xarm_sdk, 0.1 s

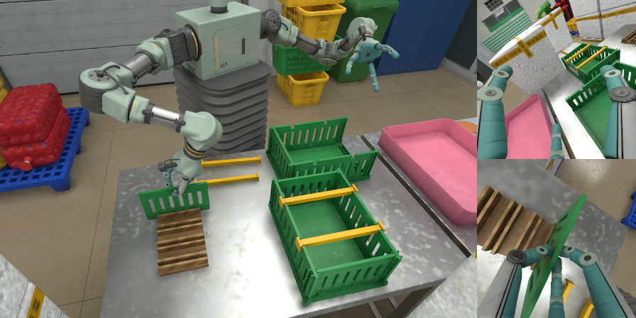R 393 -428 129, -19 -43 -88, -92 40 0, 10, tips 0 -16 147, 8 5 148, -12 7 146. L 521 284 357, 73 -62 -29, -64 -77 2, 142, tips 0 82 147, 71 -41 147, -71 -41 147. Base. Camera 986 -613 776, -60 44 -67, 59 81 -1
right.set_servo_cartesian([393.4, -428.2, 128.6, 179.9, -28.3, -113.6])
right.set_gripper_position(61)
right.move_thumb(0.0, -15.8, 147.0)
right.move_index(8.0, 5.3, 147.6)
right.move_middle(-12.0, 7.3, 146.0)
left.set_servo_cartesian([521.1, 283.8, 357.5, 176.2, -73.3, -36.3])
left.set_gripper_position(850)
left.move_thumb(0.0, 82.0, 146.6)
left.move_index(71.1, -41.0, 146.5)
left.move_middle(-71.1, -41.0, 146.5)
base.move(0.0, 0.0, 0.0)

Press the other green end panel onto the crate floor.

right.set_servo_cartesian([394.0, -428.2, 129.3, 179.9, -28.3, -113.5])
right.set_gripper_position(138)
right.move_thumb(0.0, 15.7, 125.3)
right.move_index(-24.9, -14.6, 113.3)
right.move_middle(22.0, -12.2, 115.6)
left.set_servo_cartesian([521.1, 283.9, 357.5, 176.3, -73.3, -36.4])
